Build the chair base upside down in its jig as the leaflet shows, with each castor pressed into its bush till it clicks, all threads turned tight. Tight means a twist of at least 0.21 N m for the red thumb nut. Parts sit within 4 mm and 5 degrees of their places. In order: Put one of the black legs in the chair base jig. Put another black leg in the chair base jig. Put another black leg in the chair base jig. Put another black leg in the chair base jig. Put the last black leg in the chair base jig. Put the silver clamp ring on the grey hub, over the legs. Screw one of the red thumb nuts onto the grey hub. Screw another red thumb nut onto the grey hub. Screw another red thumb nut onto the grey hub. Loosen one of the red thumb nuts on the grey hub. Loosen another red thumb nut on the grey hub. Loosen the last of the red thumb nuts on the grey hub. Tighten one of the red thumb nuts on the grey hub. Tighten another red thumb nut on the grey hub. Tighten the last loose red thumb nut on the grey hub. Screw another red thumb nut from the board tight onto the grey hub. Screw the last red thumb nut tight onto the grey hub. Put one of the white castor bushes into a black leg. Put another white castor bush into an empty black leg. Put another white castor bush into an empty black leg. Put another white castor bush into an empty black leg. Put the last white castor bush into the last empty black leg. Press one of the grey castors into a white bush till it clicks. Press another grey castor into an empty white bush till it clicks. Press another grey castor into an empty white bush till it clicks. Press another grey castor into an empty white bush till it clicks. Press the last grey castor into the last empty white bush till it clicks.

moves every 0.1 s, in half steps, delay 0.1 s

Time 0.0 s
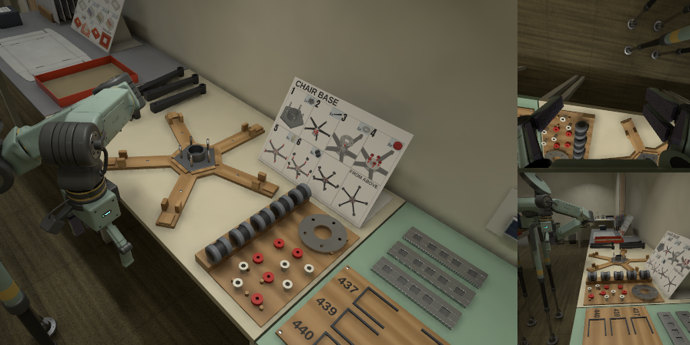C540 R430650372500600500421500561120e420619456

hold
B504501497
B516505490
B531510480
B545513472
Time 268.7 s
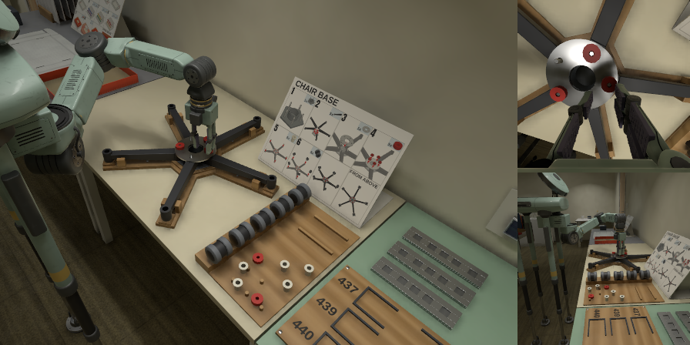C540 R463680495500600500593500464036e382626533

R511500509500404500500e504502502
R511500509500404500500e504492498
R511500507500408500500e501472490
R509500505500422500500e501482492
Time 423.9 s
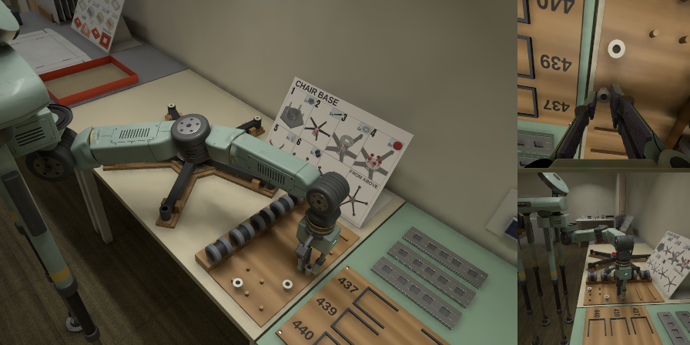C540 R539694395500600500421500561022e464638446

R483414562504500498500
R476418587504500498500
R470440606504500498500
R465462619506500497500
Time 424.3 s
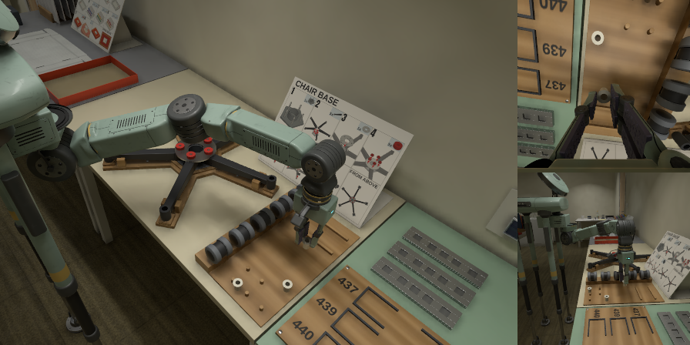C540 R535677406502600502421500561022e461629457

R464484621506500497500
R464496625506498497500
R464500625504498498500
R464502623504500500500
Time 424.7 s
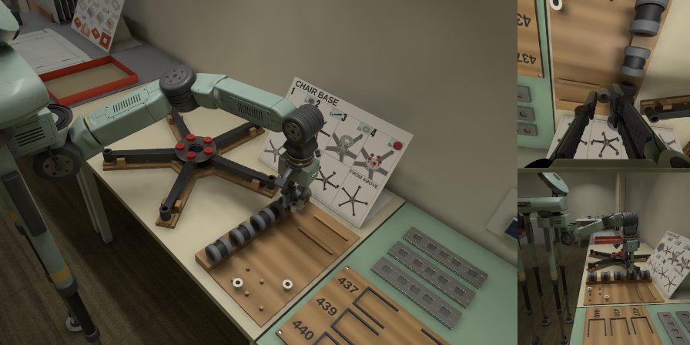C540 R528672431506600506421501561022e452623481

R464502623506500499500
R466504621506500497500e445502581
R468510608506500497500e450520576
R474518588
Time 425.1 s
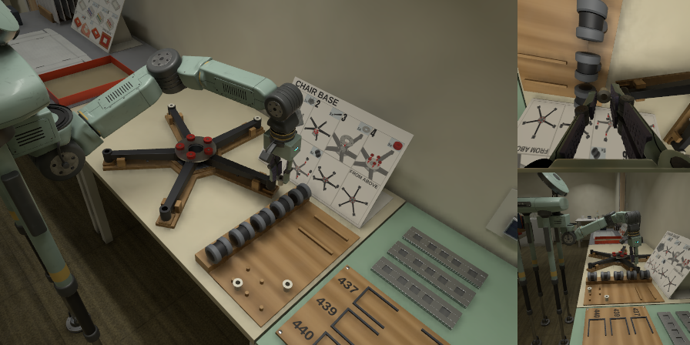C540 R521672456508599509420501561022e441621499

R483526558502500500500
R493524529502500500500
R497516510
hold
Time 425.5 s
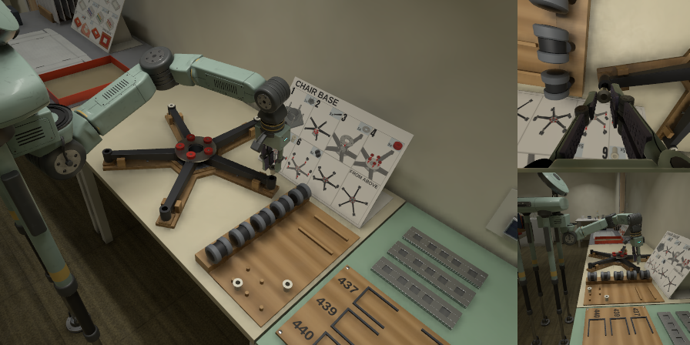C540 R517676469509599510421501561022e434625509

hold
R500500500
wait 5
R500506500498500502500
R500512500496500502500
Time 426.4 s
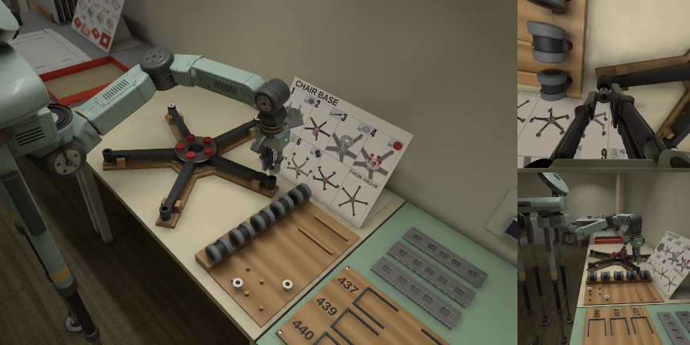C540 R517678469509599511421500561022e434625509

R500520500
R500524500
R500522500
R500514500
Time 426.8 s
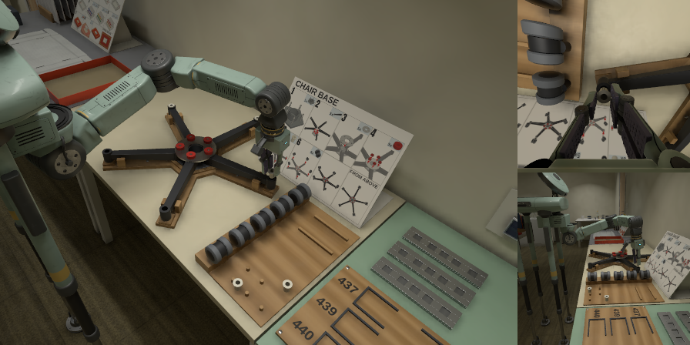C540 R517680469507599509421500561022e435627510

R500506500
hold
hold
R502502502494500505500
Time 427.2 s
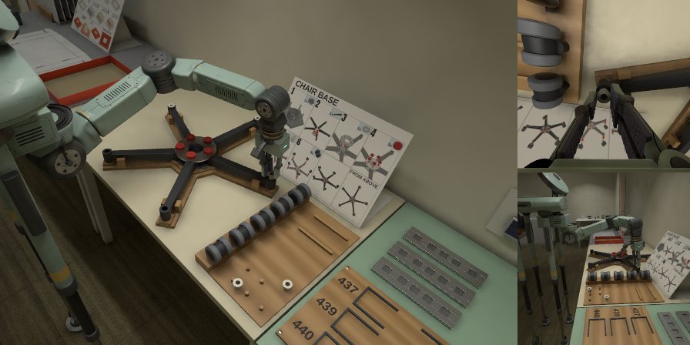C540 R517683469508599509421500561022e435628510

R502504504489500509500
R502510504487500510500
R502512504489500509500
R502514502
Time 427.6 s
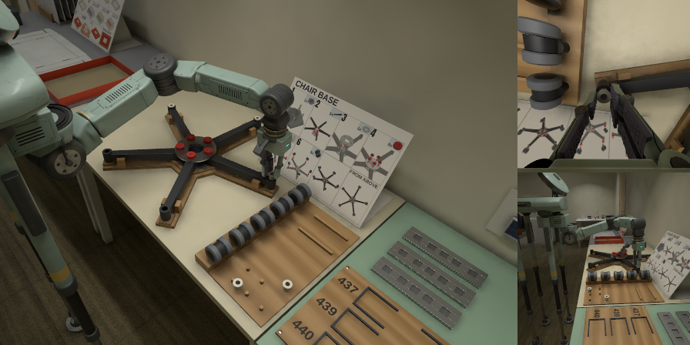C540 R517684470503600505421500561022e436630510

R502514500
R500510500
hold
hold
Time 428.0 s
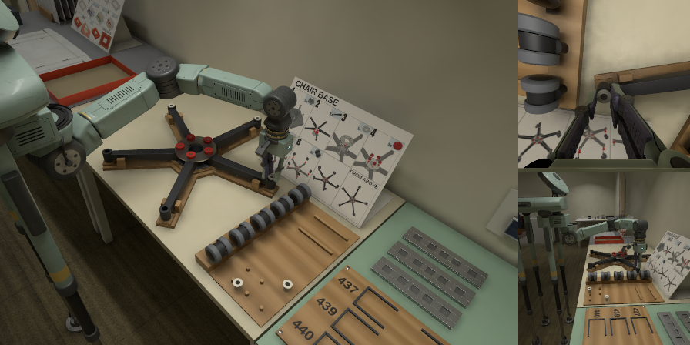C540 R517686470500600501421500561022e437632510

hold
R500500500500500500511
hold
hold
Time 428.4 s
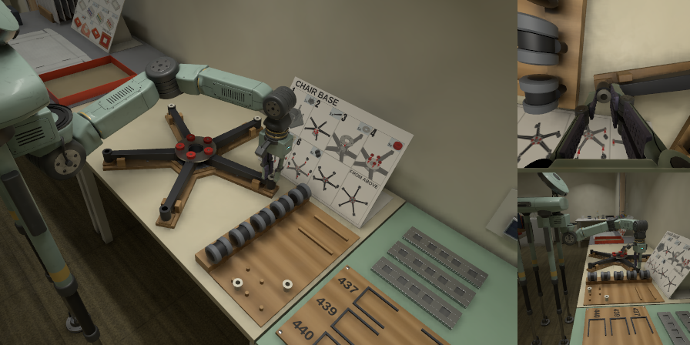C540 R517687470500600501421500561023e436633510

hold
hold
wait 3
R500492500
R500480500
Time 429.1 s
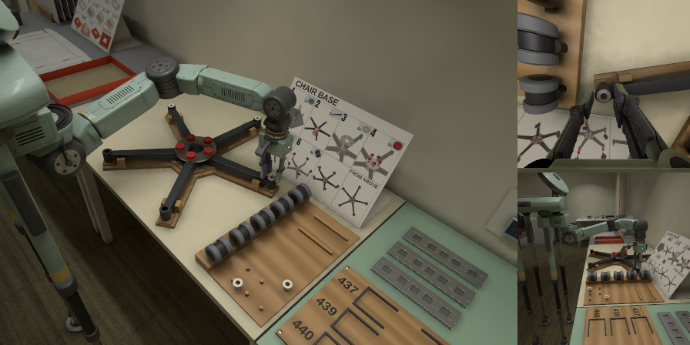C540 R517687470500600501421500561033e436633510

R500460498
R500448500
R500454500
R500474500
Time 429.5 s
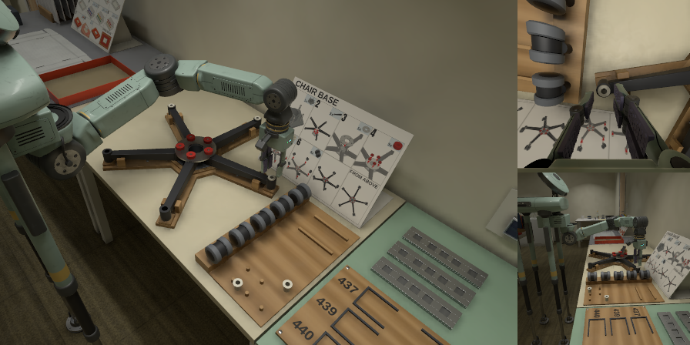C540 R517680470501600501421500561033e436629509

R502488500
hold
hold
hold
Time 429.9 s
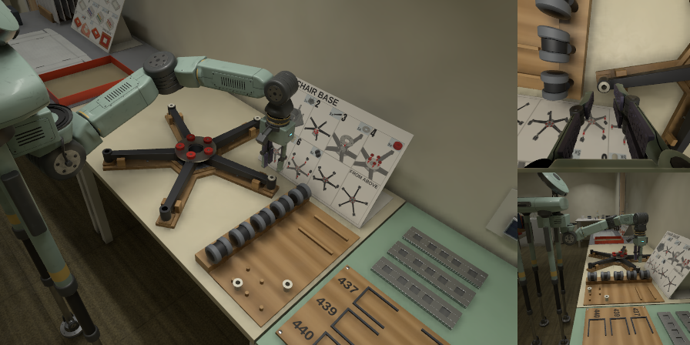C540 R517676470500600501421500561033e436628508

B497498500
B490490500
B481480500
R500498496500500500500 B474472500
B472470500
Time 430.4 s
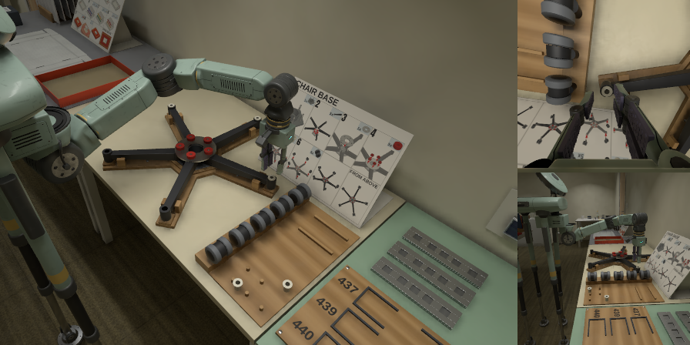C540 R517676465500600501420500561033e436628503

B475474501
B483483501
hold
hold
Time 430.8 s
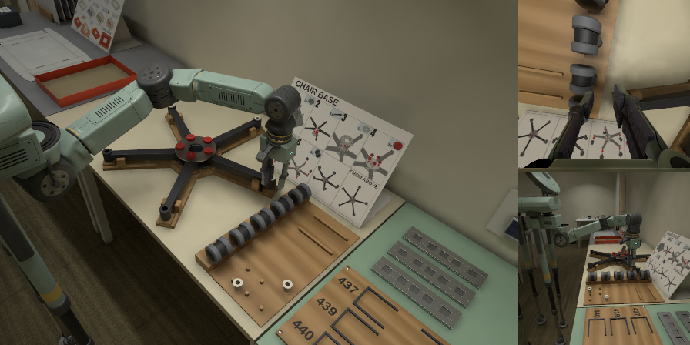C540 R517676450500600501420500561033e436628488

hold
hold
hold
hold
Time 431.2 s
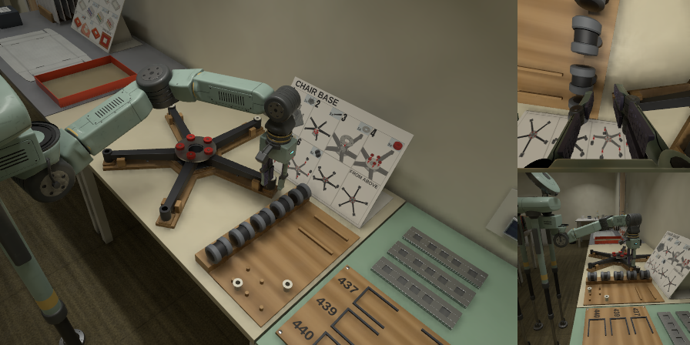C540 R517676451500600501420500560033e436628489

R497500490
R491500477
R481500444
R470500413
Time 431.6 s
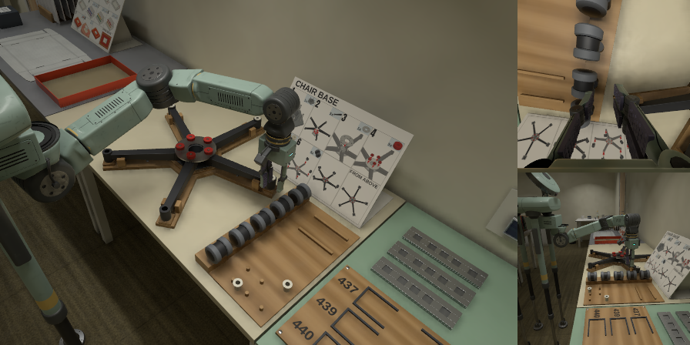C540 R516676448500600501420500560033e436627488

R460500382
R455500368
R454500366
R455500368
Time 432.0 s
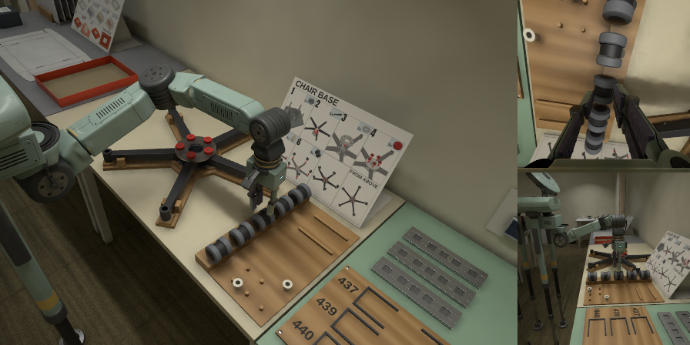C540 R509676427501600501420500561033e439625484

R454502366
R455510368
R458534378
R464556397
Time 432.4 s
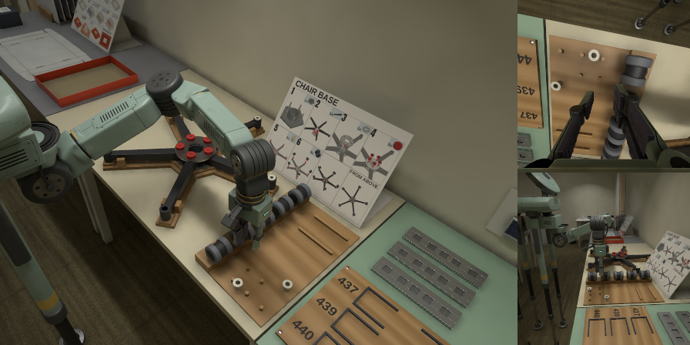C540 R500677399501600501420500560033e447623472

R476556430
R487540461
R496520486496500500500
hold
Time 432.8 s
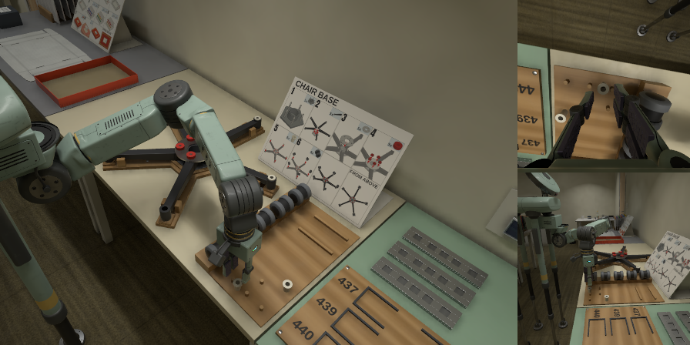C540 R494687384500600501420499561033e453626464

hold
hold
hold
R500506502
R502514502
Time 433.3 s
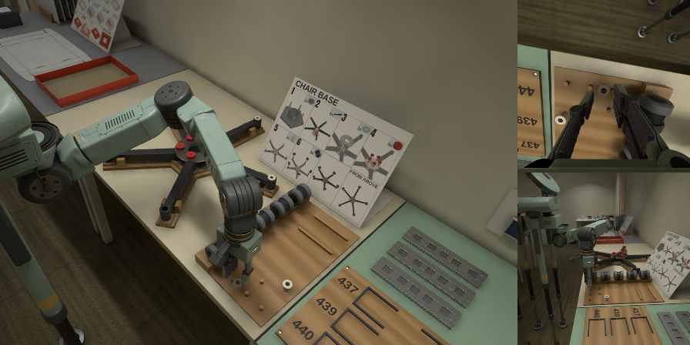C540 R494688383500600500420500561033e453627464

R502528502
R502536500
R500530500
R500518498
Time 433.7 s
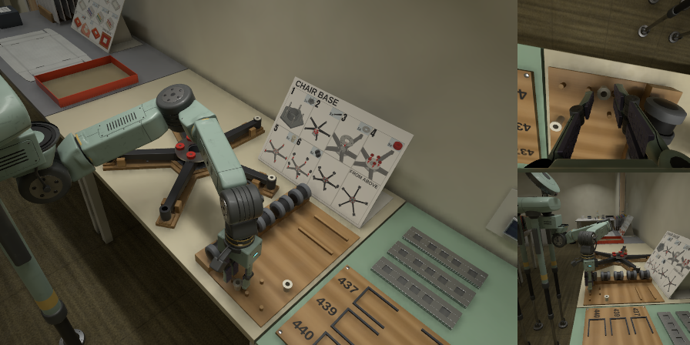C540 R494693384500600500420500561033e453629464

R500508500502500500500
hold
hold
hold
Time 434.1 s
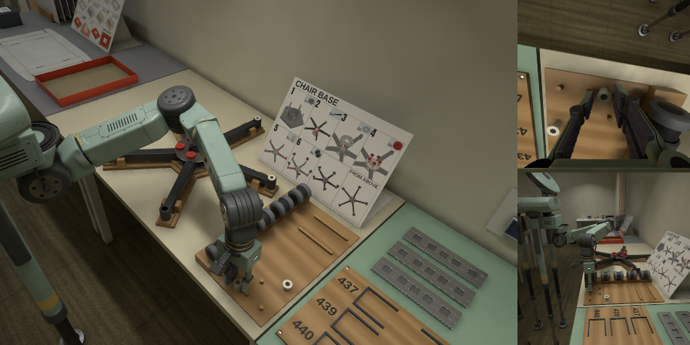C540 R494695383500600500420500561033e454630464

R500500500500500500488
hold
hold
hold
hold
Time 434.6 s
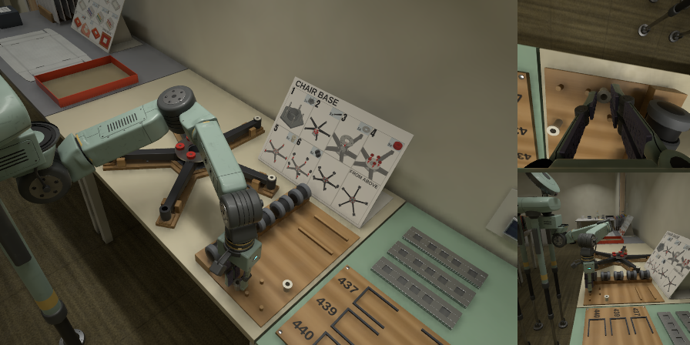C540 R494695383500600501420500561022e454630464

R500500500500500500497
hold
R500500500500500500496
R500500500500500500508
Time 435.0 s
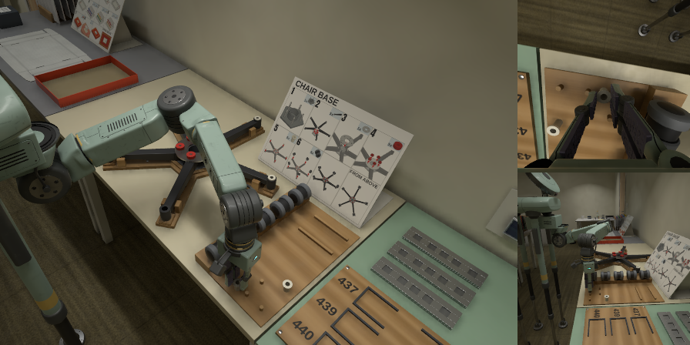C540 R494695383500600501420500561022e454630464

hold
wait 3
R500490500
R500478500
R498448504
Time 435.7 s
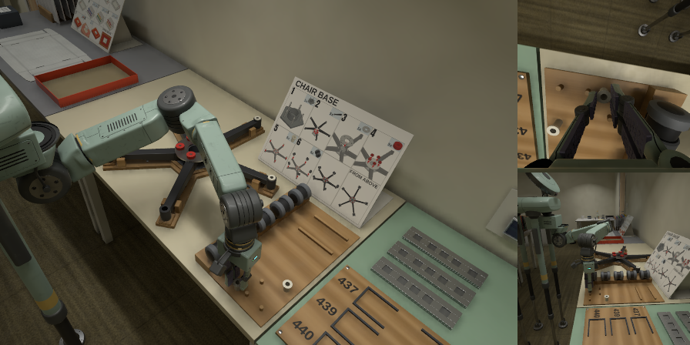C540 R494695383500600501420500561022e454630464

R493422511
R479410531e475472527
R464414554498500502500e468488552
R445442583e451500582
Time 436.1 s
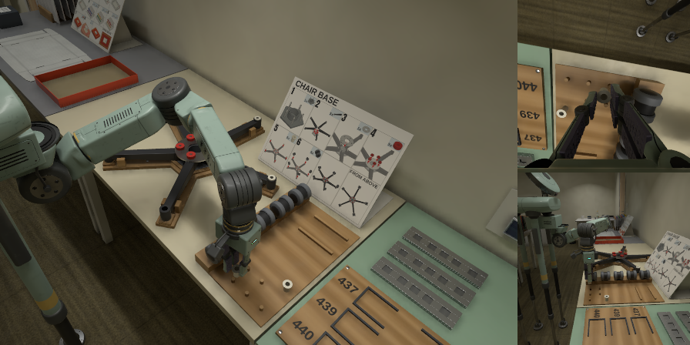C540 R493681386500600500421500561022e451624466

R433472598498500504500e435502598
R426492605498500504500
R420498608496500504500
R418502608e398510596
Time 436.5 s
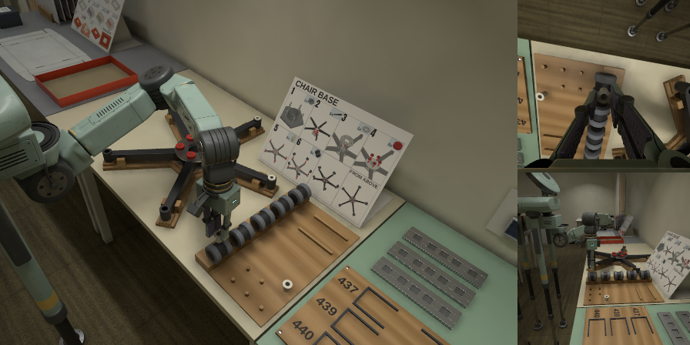C540 R482672402500600498421501561022e438624484

R416502606499500506500e391508587
R415502604499500506500e386516580
R413504603
R413506601498500504500
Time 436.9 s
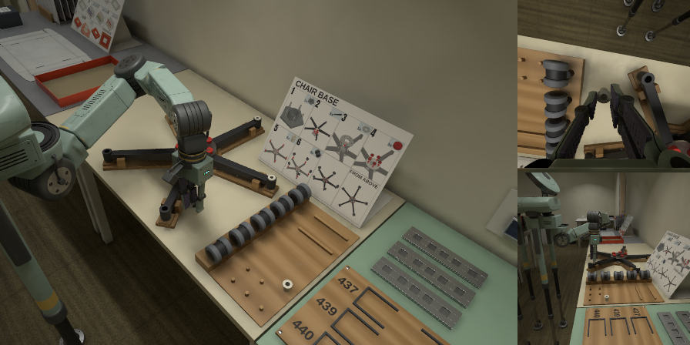C540 R465672424498600497420501561022e416627503

R411508601498500504500e359530554
R409508599496500504500e337508537
R408508595e333498517
R406508591498500504500e329498502
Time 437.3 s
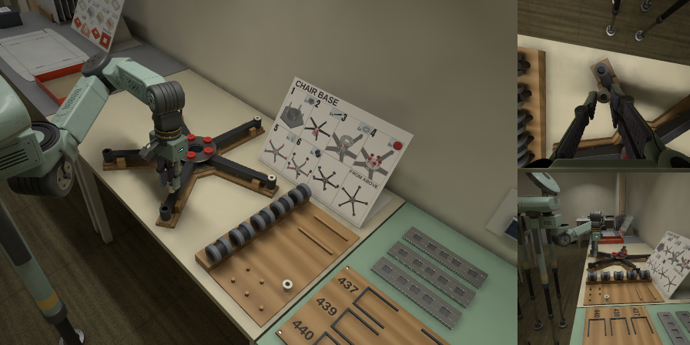C540 R445674447497600494420501561022e387633515

R406510589499500506500e329498485
R402512592498500504500e327496464
R402510590498500504500e331492445
R399508588496500504500e339488428
